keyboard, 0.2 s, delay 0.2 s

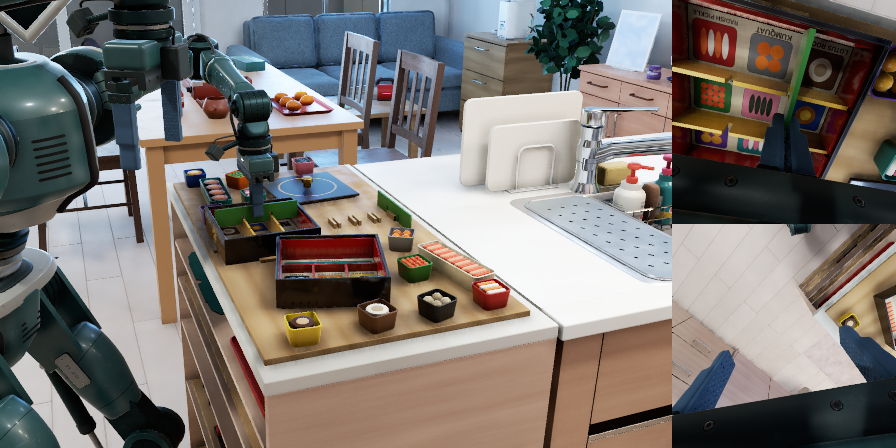R -210 230 836, 0 100 0, 18 0 98, 110. L -156 521 1403, 1 100 1, -35 0 94, 3. Base. Camera 590, 0 37 93, 100 0 0

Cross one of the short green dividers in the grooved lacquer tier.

L> f7 x3
